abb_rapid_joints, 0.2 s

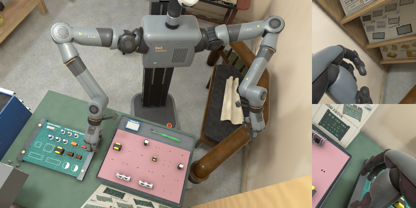R joints 32 107 -64 131 35 -46 93, 489 -399 114, 0 0 -100, 92 -39 0, 56, tips 17 11 124, 27 83 125, 6 83 125, -13 40 66. L joints -10 111 -8 130 53 -45 77, 511 379 183, 1 0 -100, -97 -26 -1, 11, tips 17 -28 107, 26 -65 109, 6 -44 75, -13 -40 66. Torso joints 656. Base. Camera 863 -225 1164, -48 13 -87, 11 99 8
T_ROB_R: MoveAbsJ [31.7,107.2,-63.9,130.7,34.9,-45.9,92.8], vmax, fine, tool0;
T_ROB_R: g_MoveTo 55.8;
T_ROB_R: Set_thumb [17.2,10.6,124.0];
T_ROB_R: Set_index [26.8,82.8,124.7];
T_ROB_R: Set_middle [5.6,83.0,124.7];
T_ROB_R: Set_ring [-13.1,40.0,66.4];
T_ROB_L: MoveAbsJ [-10.3,111.2,-8.2,129.9,53.5,-44.8,76.7], vmax, fine, tool0;
T_ROB_L: g_MoveTo 10.7;
T_ROB_L: Set_thumb [16.9,-27.5,107.5];
T_ROB_L: Set_index [25.6,-65.5,109.1];
T_ROB_L: Set_middle [5.6,-43.9,75.1];
T_ROB_L: Set_ring [-13.1,-40.2,66.1];
Set_torso [655.8];
Set_base [0.0,0.0,0.0];

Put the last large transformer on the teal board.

T_ROB_R: MoveAbsJ [38.8,101.4,-69.9,134.2,31.6,-54.3,96.5], vmax, fine, tool0;
T_ROB_R: g_MoveTo 56.0;
T_ROB_R: Set_thumb [17.1,10.9,124.0];
T_ROB_R: Set_index [26.7,83.0,124.7];
T_ROB_R: Set_middle [5.6,83.5,124.7];
T_ROB_R: Set_ring [-13.3,40.1,66.0];
T_ROB_L: MoveAbsJ [-10.3,111.2,-8.2,129.9,53.5,-44.7,76.7], vmax, fine, tool0;
T_ROB_L: g_MoveTo 10.8;
T_ROB_L: Set_thumb [17.3,-27.5,107.8];
T_ROB_L: Set_index [25.9,-65.5,109.1];
T_ROB_L: Set_middle [5.6,-43.7,74.7];
T_ROB_L: Set_ring [-13.4,-40.1,65.8];
Set_base [0.0,-0.2,0.0];
